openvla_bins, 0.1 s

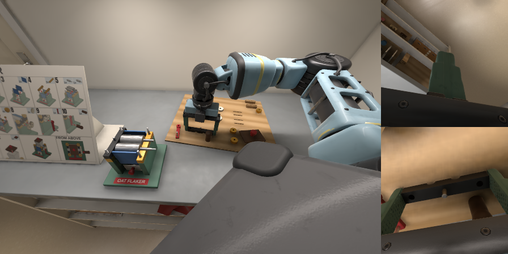R 40 10 513, 0 72 69, 97 15 -16, 104. L -433 198 -6, 0 72 69, -89 31 -32, 0. Base. Head -42 44. Camera 386, 0 -72 -69

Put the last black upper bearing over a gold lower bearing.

128 128 128 128 128 128 216 128 128 128 128 128 128 0 128 128 128 128 128
